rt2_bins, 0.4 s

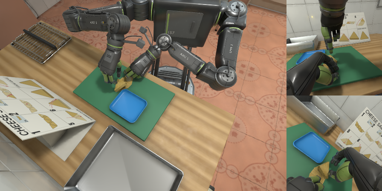R 420 -255 82, -1 0 -100, 94 -33 -1, 19, tips 15 30 125, 24 64 125, 6 64 125, -10 40 66, -21 39 59. L 347 -228 28, 6 -61 -79, -93 25 -27, 2, tips 15 -38 123, 24 -55 124, 6 -55 124, -10 -41 61, -22 -40 55. Base. Camera 753 -46 632, -44 -12 -89, -19 98 -4

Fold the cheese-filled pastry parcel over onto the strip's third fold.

0 128 135 119 128 128 128 237 128 130 128 128 127 128 128 127 128 128 128 127 128 128 128 129 133 138 127 135 124 249 128 128 128 128 128 128 128 128 128 128 128 128 128 128 128 128 128 128
